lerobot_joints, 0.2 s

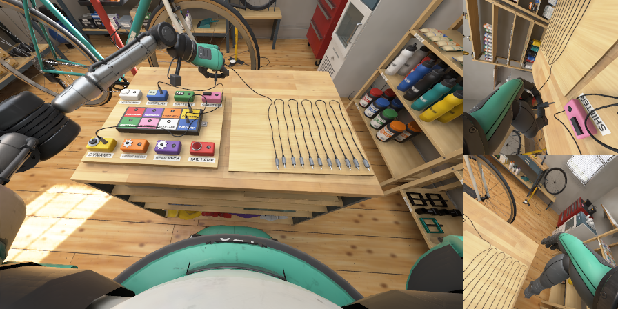R joints 119 52 -75 80 -99 92 -154, 572 -301 431, 0 0 -100, 100 0 0, 96, tips 15 -12 123, 21 106 124, 4 106 125, -13 107 122, -28 104 102. L joints 73 34 -64 74 90 -49 -71, 664 89 125, 53 -6 -85, -4 99 -9, 0, tips 17 -35 106, 21 -56 107, 6 -45 62, -10 -43 56, -22 -42 51. Torso joints 255. Base. Head 3 53. Camera 121 4 471, 51 3 -86, 5 -100 -1
{"right_j1.pos": 119.2, "right_j2.pos": 52.2, "right_j3.pos": -75.4, "right_j4.pos": 79.7, "right_j5.pos": -99.1, "right_j6.pos": 91.7, "right_j7.pos": -153.8, "right_grip.pos": 100, "right_thumb_x.pos": 14.9, "right_thumb_y.pos": -12.0, "right_thumb_z.pos": 123.1, "right_index_x.pos": 21.1, "right_index_y.pos": 105.6, "right_index_z.pos": 124.2, "right_middle_x.pos": 3.9, "right_middle_y.pos": 106.3, "right_middle_z.pos": 125.3, "right_ring_x.pos": -12.6, "right_ring_y.pos": 106.7, "right_ring_z.pos": 121.6, "right_little_x.pos": -28.2, "right_little_y.pos": 104.4, "right_little_z.pos": 102.2, "left_j1.pos": 73.1, "left_j2.pos": 34.4, "left_j3.pos": -63.6, "left_j4.pos": 74.0, "left_j5.pos": 90.4, "left_j6.pos": -48.9, "left_j7.pos": -70.6, "left_grip.pos": 0, "left_thumb_x.pos": 17.4, "left_thumb_y.pos": -35.1, "left_thumb_z.pos": 106.0, "left_index_x.pos": 20.5, "left_index_y.pos": -55.6, "left_index_z.pos": 107.3, "left_middle_x.pos": 6.1, "left_middle_y.pos": -45.3, "left_middle_z.pos": 62.5, "left_ring_x.pos": -10.3, "left_ring_y.pos": -43.1, "left_ring_z.pos": 55.6, "left_little_x.pos": -22.2, "left_little_y.pos": -41.7, "left_little_z.pos": 50.5, "t1.pos": 254.6, "forward.pos": 0.0, "left.pos": 0.0, "turn_left.pos": 0.0, "pan.pos": 2.9, "tilt.pos": 52.7}

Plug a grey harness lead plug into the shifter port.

{"right_j1.pos": 119.2, "right_j2.pos": 52.3, "right_j3.pos": -75.4, "right_j4.pos": 79.8, "right_j5.pos": -99.0, "right_j6.pos": 91.7, "right_j7.pos": -153.8, "right_grip.pos": 100, "right_thumb_x.pos": 14.9, "right_thumb_y.pos": -12.0, "right_thumb_z.pos": 123.1, "right_index_x.pos": 21.1, "right_index_y.pos": 105.6, "right_index_z.pos": 124.2, "right_middle_x.pos": 3.9, "right_middle_y.pos": 106.3, "right_middle_z.pos": 125.3, "right_ring_x.pos": -12.6, "right_ring_y.pos": 106.7, "right_ring_z.pos": 121.6, "right_little_x.pos": -28.2, "right_little_y.pos": 104.3, "right_little_z.pos": 102.2, "left_j1.pos": 70.0, "left_j2.pos": 33.1, "left_j3.pos": -62.4, "left_j4.pos": 69.9, "left_j5.pos": 92.0, "left_j6.pos": -46.7, "left_j7.pos": -80.7, "left_grip.pos": 0, "left_thumb_x.pos": 19.4, "left_thumb_y.pos": -47.1, "left_thumb_z.pos": 99.0, "left_index_x.pos": 21.5, "left_index_y.pos": -44.6, "left_index_z.pos": 100.3, "left_middle_x.pos": 6.1, "left_middle_y.pos": -45.3, "left_middle_z.pos": 62.4, "left_ring_x.pos": -10.4, "left_ring_y.pos": -43.3, "left_ring_z.pos": 55.4, "left_little_x.pos": -21.5, "left_little_y.pos": -41.5, "left_little_z.pos": 51.0, "t1.pos": 254.6, "forward.pos": 0.0, "left.pos": 0.0, "turn_left.pos": 0.0, "pan.pos": 2.9, "tilt.pos": 52.7}
